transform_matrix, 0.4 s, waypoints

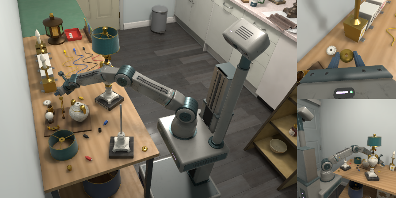R 706 -535 71, 49 -54 -69, -74 -67 0, 44. Base. Camera 658 859 1204, -29 -68 -67, -94 35 5
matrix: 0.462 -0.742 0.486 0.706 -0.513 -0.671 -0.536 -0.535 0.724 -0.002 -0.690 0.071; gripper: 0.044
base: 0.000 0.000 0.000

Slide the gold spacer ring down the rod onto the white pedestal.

matrix: 0.421 -0.790 0.446 0.689 -0.545 -0.613 -0.572 -0.485 0.725 -0.003 -0.689 0.201; gripper: 0.034
